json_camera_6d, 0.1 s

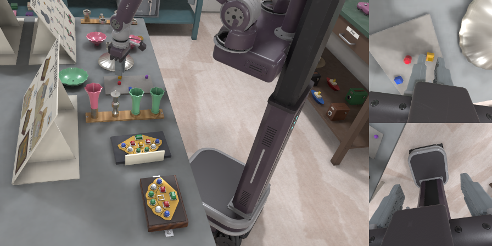R 55 -505 1452, -13 74 66, 52 -51 68, 94. L -268 -216 1497, -13 74 66, 27 -61 74, 18. Base. Camera 906, 13 -74 -66
{"right": {"position": [0.055, -0.505, 1.452], "rotation": [-0.842, -0.433, 0.322, 0.524, -0.512, 0.681], "gripper": 0.094}, "left": {"position": [-0.268, -0.216, 1.497], "rotation": [-0.954, -0.275, 0.116, 0.267, -0.613, 0.743], "gripper": 0.018}, "base": [0.000, 0.000, 0.000]}

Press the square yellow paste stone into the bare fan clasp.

{"right": {"position": [0.055, -0.506, 1.452], "rotation": [-0.842, -0.434, 0.322, 0.524, -0.512, 0.681], "gripper": 0.094}, "left": {"position": [-0.268, -0.212, 1.502], "rotation": [-0.954, -0.279, 0.113, 0.268, -0.615, 0.742], "gripper": 0.018}, "base": [0.000, 0.000, 0.000]}
